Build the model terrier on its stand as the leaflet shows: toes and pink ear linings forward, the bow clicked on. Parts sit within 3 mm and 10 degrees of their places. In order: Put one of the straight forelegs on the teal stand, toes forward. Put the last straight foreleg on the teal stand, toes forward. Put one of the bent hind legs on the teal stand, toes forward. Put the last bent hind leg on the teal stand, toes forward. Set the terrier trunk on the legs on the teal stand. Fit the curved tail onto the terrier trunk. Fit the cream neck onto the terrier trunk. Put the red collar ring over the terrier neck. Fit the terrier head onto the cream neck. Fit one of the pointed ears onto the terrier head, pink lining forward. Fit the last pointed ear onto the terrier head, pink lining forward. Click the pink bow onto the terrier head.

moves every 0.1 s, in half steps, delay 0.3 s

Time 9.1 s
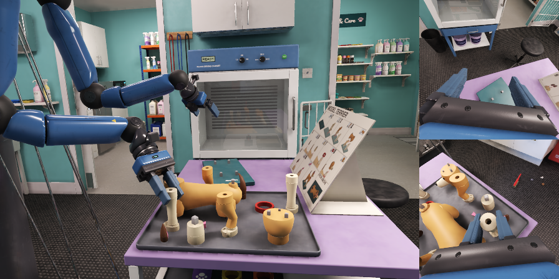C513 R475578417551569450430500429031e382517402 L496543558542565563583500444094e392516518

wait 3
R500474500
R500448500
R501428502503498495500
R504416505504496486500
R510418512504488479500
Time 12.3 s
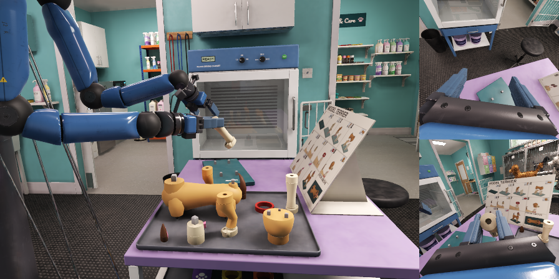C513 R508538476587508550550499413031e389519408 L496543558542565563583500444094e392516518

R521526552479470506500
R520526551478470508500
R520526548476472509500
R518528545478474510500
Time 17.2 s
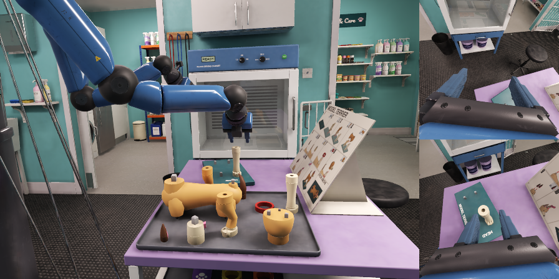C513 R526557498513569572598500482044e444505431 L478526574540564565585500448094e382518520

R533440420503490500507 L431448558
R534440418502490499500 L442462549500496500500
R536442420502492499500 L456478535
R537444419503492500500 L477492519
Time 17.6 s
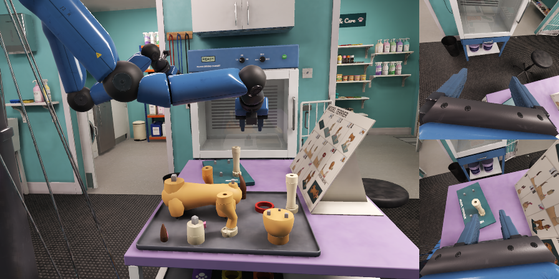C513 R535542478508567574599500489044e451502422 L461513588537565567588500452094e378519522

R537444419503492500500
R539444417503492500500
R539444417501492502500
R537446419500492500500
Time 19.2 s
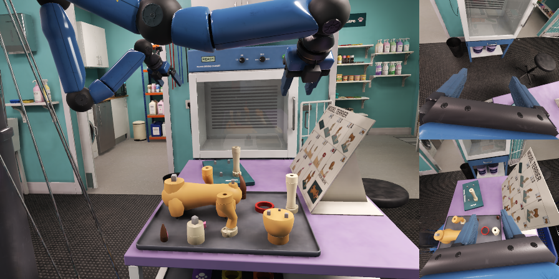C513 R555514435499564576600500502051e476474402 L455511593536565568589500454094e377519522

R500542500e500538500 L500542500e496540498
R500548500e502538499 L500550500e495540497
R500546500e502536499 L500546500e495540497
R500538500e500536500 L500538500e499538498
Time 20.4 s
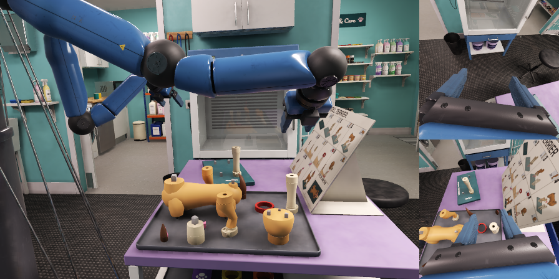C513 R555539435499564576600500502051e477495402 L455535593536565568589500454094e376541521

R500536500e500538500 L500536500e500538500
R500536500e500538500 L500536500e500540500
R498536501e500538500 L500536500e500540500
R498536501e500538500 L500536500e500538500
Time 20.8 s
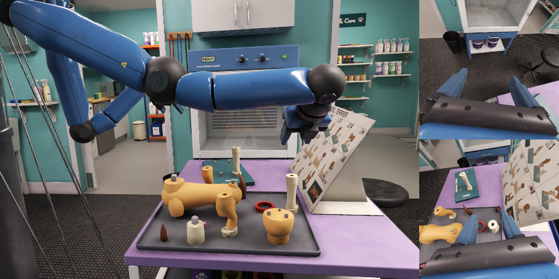C513 R555548435499564576600500502051e477506402 L455544593536564568589500454094e376551521

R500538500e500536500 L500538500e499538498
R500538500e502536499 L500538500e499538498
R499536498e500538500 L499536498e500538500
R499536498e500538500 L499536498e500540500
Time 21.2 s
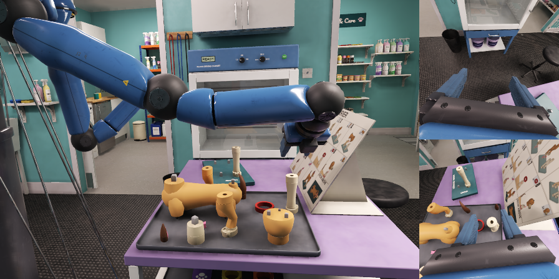C513 R555555435498564577600500502051e476512402 L455552593536564568589500454094e376557522

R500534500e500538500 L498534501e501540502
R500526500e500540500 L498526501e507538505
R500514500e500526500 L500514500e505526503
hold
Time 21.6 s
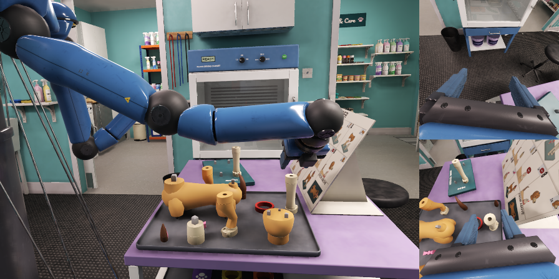C513 R555565435499564576600500502051e477523402 L455561593536564568589500454094e376568522

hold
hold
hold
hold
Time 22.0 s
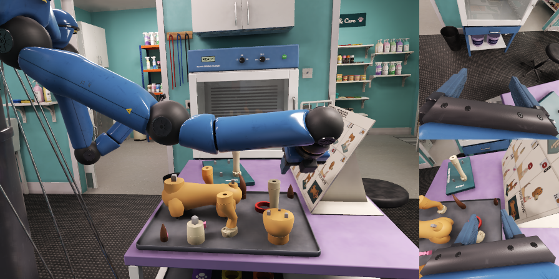C513 R555566435499564576600500502051e477526402 L455562593536564568589500454094e377571522

R480494485500506500500
R459488469500512500500
R446486459500516500500
R434486450500520500500
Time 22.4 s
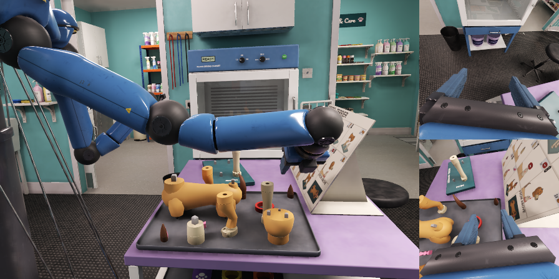C513 R554566435499564576600500501051e477526402 L455563593536564568589500454094e377571522

R427492451501522502500
R439510469503518500500
R463524489500512500500
R483520498
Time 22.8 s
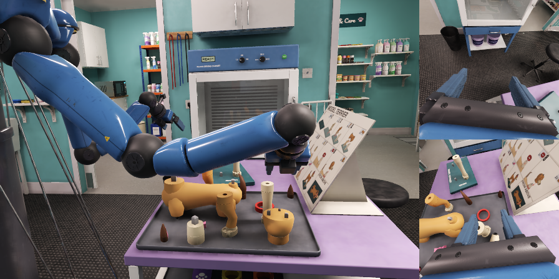C513 R540563424511565575599500485051e459547398 L455563593536565568589500454094e377571522

hold
hold
hold
hold
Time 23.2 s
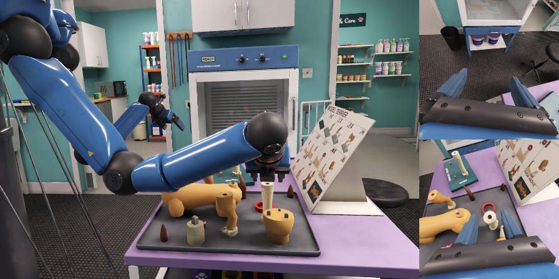C513 R535567422515565575598500480051e452553399 L455563593536565568589500454094e377571522

hold
R500518510
R502536522
R503540523
R504534520
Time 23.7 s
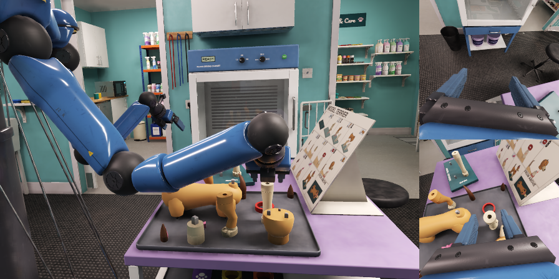C513 R535567422515565575598500480051e452553399 L455563593536565568589500454094e377571522

R503528516
R502520512
R499510506
hold
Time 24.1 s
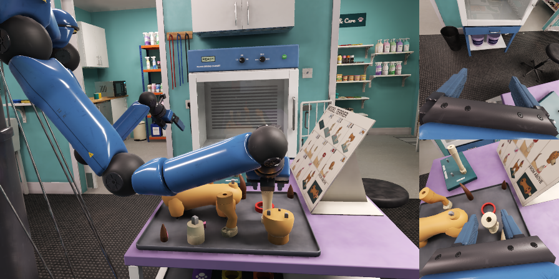C513 R535575427515565575598500480051e450554401 L455563593536565568589500454094e377571522

R500500500
R500500500500500500460
R500500500500500500460
R500498500500500500460
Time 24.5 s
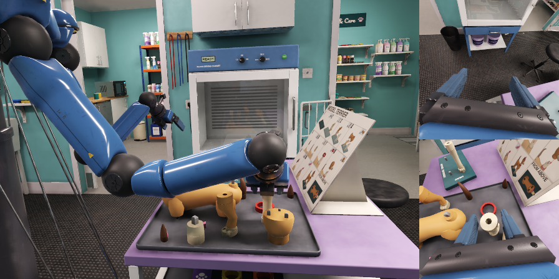C513 R536577428515565575598500480051e450555402 L455563593536565568589500454094e377571522

R500498500500500500460
R500498500500500500468
hold
hold
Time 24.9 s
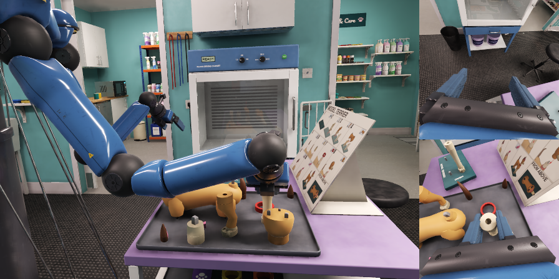C513 R536577428515565575598500480031e450555402 L455563593536565568589500454094e377571522

hold
R500496500 L500496500
R500484500e499486498 L500482500e499484498
R500466500e497468500 L500466500e499466498
R499452498e500458500 L498454501e500458500
R497446500e500458500 L497448500e504458502
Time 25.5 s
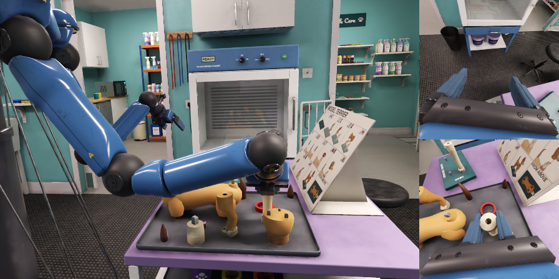C513 R536576428515565575598500480031e450553402 L455561593535565568589500454094e377570522

R500450500e500458500 L500450500e504458502
R500460500e500460500 L500458500e500458500
R500468500e497462500 L500466500e495460497
R500478500e496468501 L500478500e491466495
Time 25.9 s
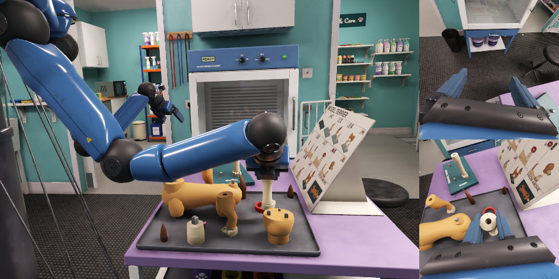C513 R536565428515565575598500480031e450544402 L455550593536564568589500454094e378560523

hold
hold
hold
hold
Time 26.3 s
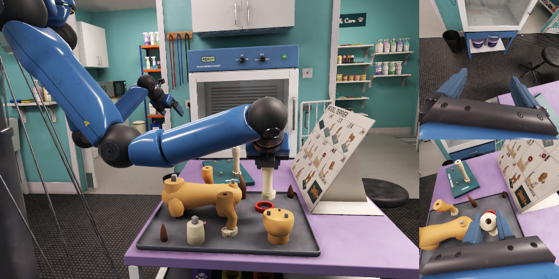C513 R536560428515565575598500480031e450538402 L455545593536565568589500454094e377554522

hold
R493480503502504486500
R483462508501506473500
R472462513505510468500
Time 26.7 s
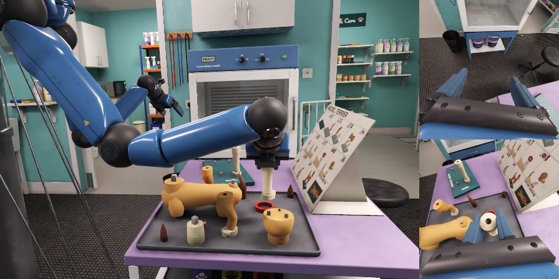C513 R536560428515565575598500480031e450537402 L455545593536565568589500454094e377554522

R465470518511514468500
R465478518515518470500
R467480516518522475500
R469484515522522480500
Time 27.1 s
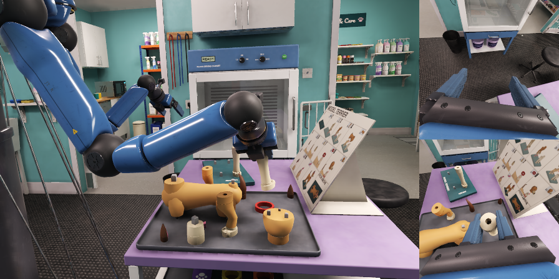C513 R531554430532558575595482474031e441543404 L455545593535565568589500454094e377554522

R471488515523522481500
R470488517526522484500
R467488516526524487500
R465490518527524489500
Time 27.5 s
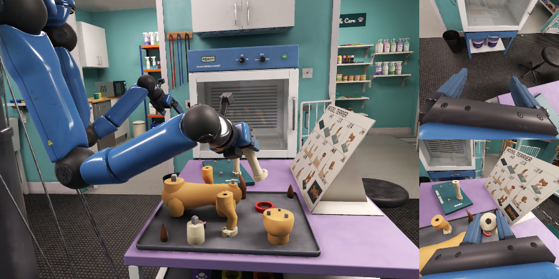C513 R524549434555537574583470453031e417552409 L455545593535565568589500454094e377554522

R465490520528522490500
R465492520531522493500
R464494522532522495500
R462494526530522496500
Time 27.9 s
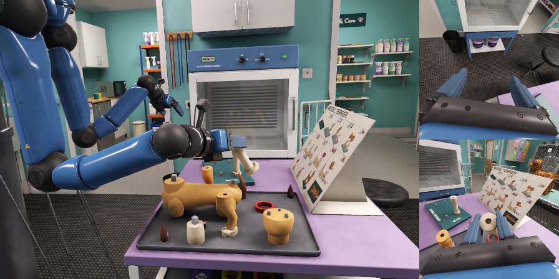C513 R516547438571517569570475434031e398554414 L455545593536565568589500454094e377554522

R461494529530520499500
R459498533532518502500
R458500537534518504500
R460502543533516506500
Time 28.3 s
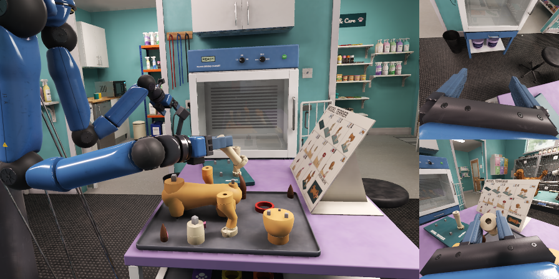C513 R508546444582501558558491419031e380553415 L455545593535565568589500454094e377554522

R463504550532514511500
R470508558531514513500
R476512563531512516500
R485514564529514517500
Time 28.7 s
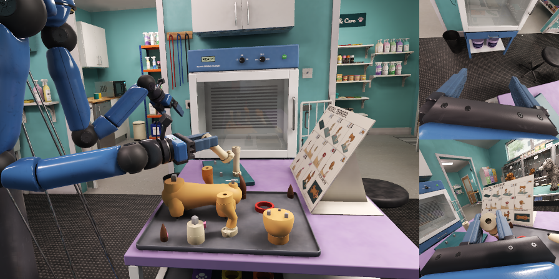C513 R499547454588492546547515413031e370550406 L455545593536565568589500454094e377554522

R493514565526516520500
R502516563523518522500
R508518558520518525500
R511518552517520525500
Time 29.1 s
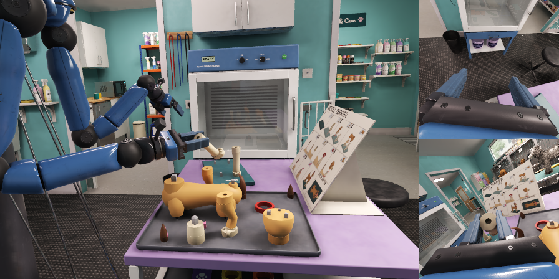C513 R495549466593494536536538414031e374550398 L455545593536565568589500454094e377554522

R512516547517524525500
R515514541514526524500
R516516539513524526500
R516516536510524525500
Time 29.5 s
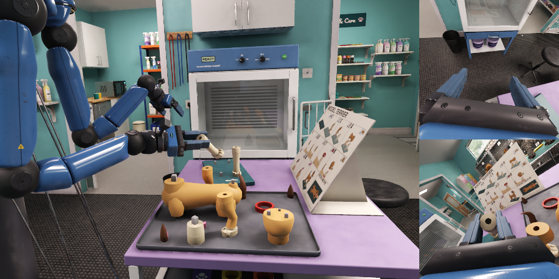C513 R497553478597507522515555418031e388553402 L455545593536565568589500454094e377554522

R515514534509526527500
R515514531507526528500
R515514529504526527500
R515514529501526527500
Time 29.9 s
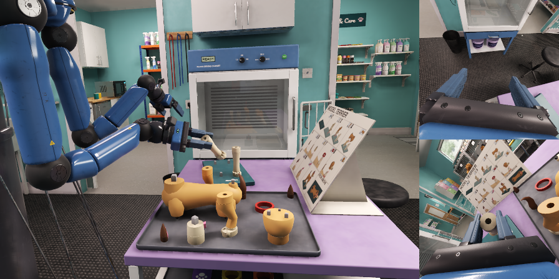C513 R501557488596527502484563424031e402554420 L455545593536565568589500454094e377554522

R514514527500524528500
R512512524497524528500
R512512521494524528500
R512512521493522529500
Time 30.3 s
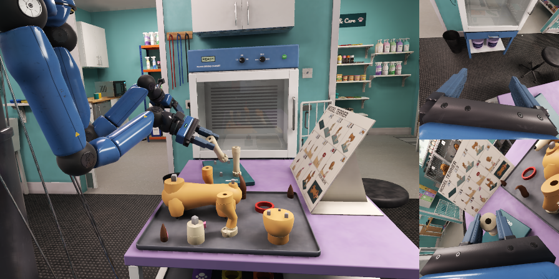C513 R504560494589544486460559430031e410552433 L455545593536565568589500454094e377554522

R512512521490520529500
R510512522484518528500
R512512524481516528500
R510510522479514525500
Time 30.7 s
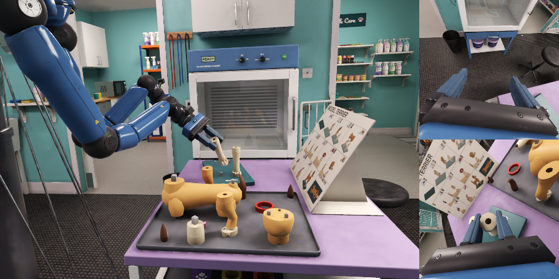C513 R507564499571562467435542437031e423542452 L455545593536565568589500454094e377554522

R509508518476510522500
R506506511481504518500
R503504503487502513500
R500502500489502509500
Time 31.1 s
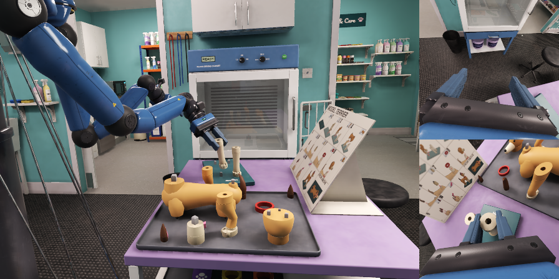C513 R509566504554567449422518440031e433529467 L455545593536565568589500454094e377554522

R500502500489500506500
R500502503489500506500
R500500503491500508500
hold
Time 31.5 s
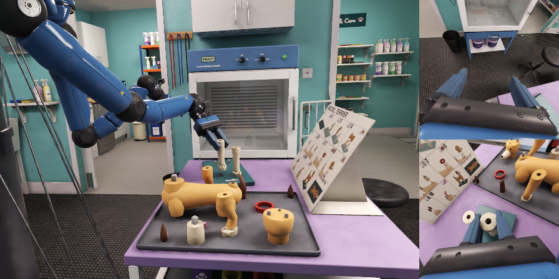C513 R510567505549566443420507440031e436523471 L455545593536565568589500454094e377554522

hold
hold
hold
hold
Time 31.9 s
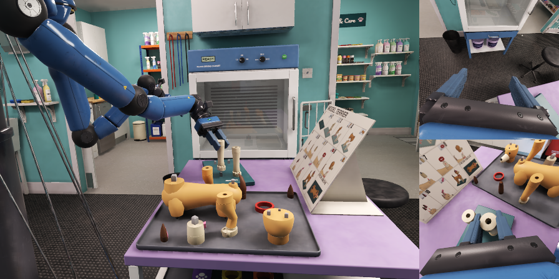C513 R510567505546565440420501440031e439518474 L455545593536565568589500454094e377554522

R499512498497504500500
R497522497
R497522500500502500500
R497520500
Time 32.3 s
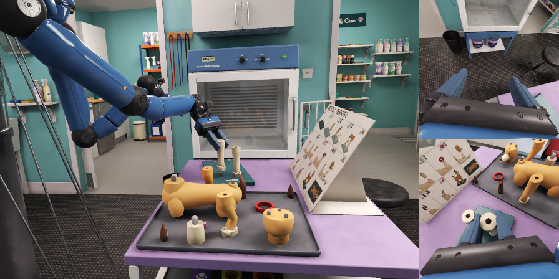C513 R510568505546564439420500441031e439517475 L455545593536565568589500454094e377554522

R499510498
hold
hold
R500500500
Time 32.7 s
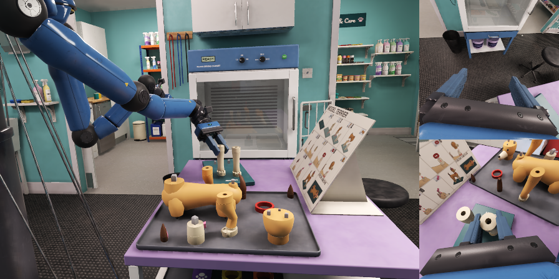C513 R509572505545564438419500441031e440515476 L455545593536565568589500454094e377554522

hold
R500504500
R499510498
R499510498
R500508500500500500513
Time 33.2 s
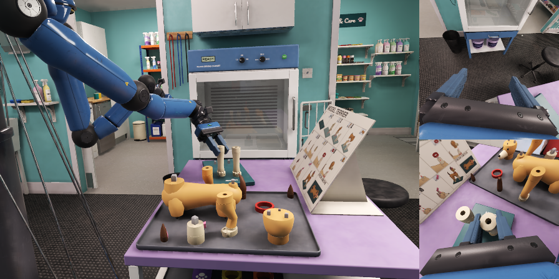C513 R509572505545564438419500441031e440515476 L455545593536565568589500454094e377554522

hold
hold
hold
hold
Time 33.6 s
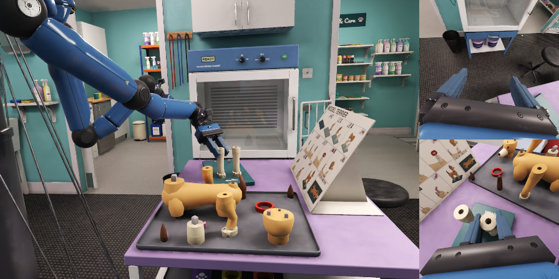C513 R509574505545565438419501441031e440514477 L455545593536565568589500454094e377554522

hold
hold
hold
hold
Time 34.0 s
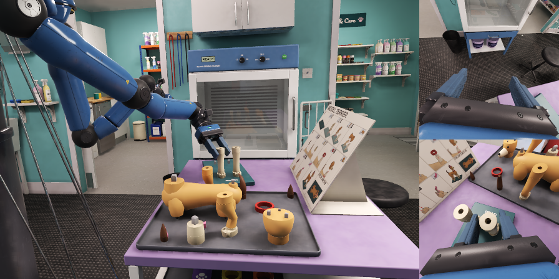C513 R509574505545565438419500441044e440513477 L455545593536565568589500454094e377554522

R492480509
R484460518
R483446508
R483442488500498500500
R486450463500496500500
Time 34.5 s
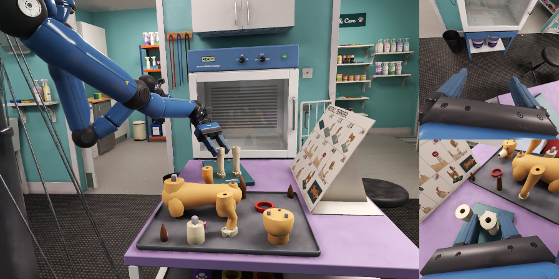C513 R508570507545565438419500441044e439514477 L455545593535565568589500454094e377554522

R491466438497492500500
R493476421497490500500
R494484407499490498500
R495490399499488498500
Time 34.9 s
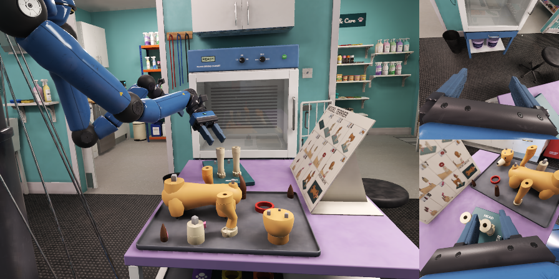C513 R505560502546565440421501439044e435523471 L455545593536565568589500454094e377554522

R496496396497486500500
R497498394498486501517
R498502396498488501500
R498506396499488498500
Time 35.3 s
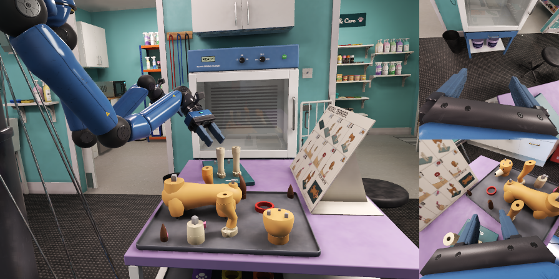C513 R504557479553565445428501431044e426542450 L455545593536565568589500454094e377554522

R500508398499488498500
R500508398499486498500
R500510398499486498500
R500512398498488501500
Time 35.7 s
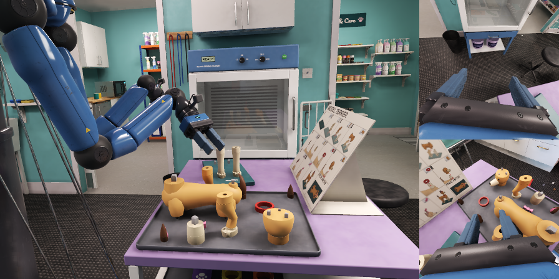C513 R503558459557565450434500425047e419549437 L455545593536565568589500454094e377554522

R499514400498488501500
R501516402499486498500
R502518401499488498500
R503518408500490500500
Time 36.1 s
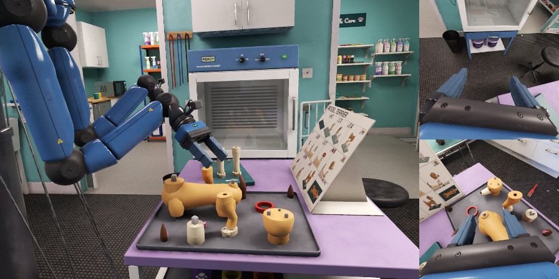C513 R503561436562565456442500418061e408554421 L455545593536565568589500454094e377554522

R504518428500494500500
R504518451499496498500
R504510476
hold
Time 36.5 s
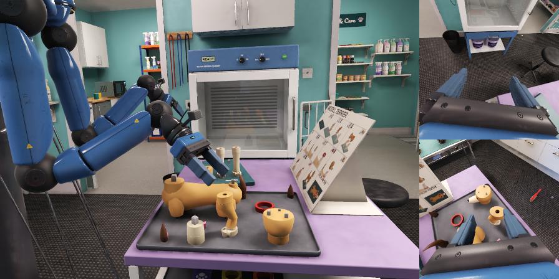C513 R504565414566565462450500414061e394554412 L455545593536564568589500454094e377554522

hold
hold
R507518497
R517536492
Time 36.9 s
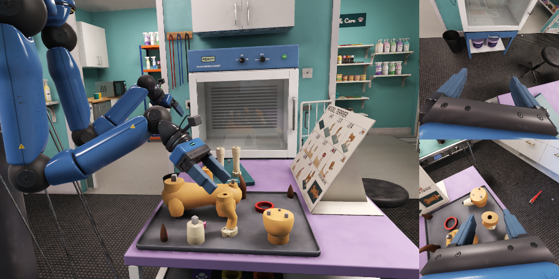C513 R504566411567564462451500413061e392554412 L455545593536565568589500454094e377554522

R520540489
R518536491
R514528492
R511520494
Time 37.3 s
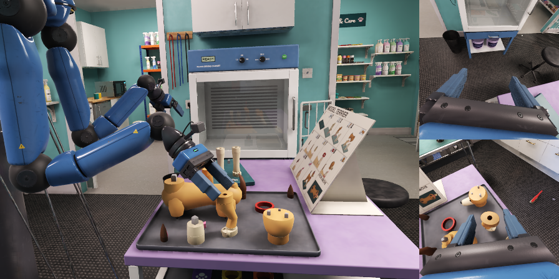C513 R507571410567564462451500413061e393554412 L455545593536565568589500454094e377554522

R505510496
hold
hold
R500500500500500500460
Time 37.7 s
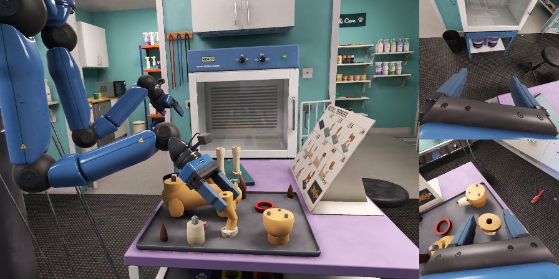C513 R510577408567564462451500413061e394554413 L455545593536565568589500454094e377554522

R500500500500500500460
R500500500500500500460
R498498501500500500460
R498500501500500500460
R500500500500500500490
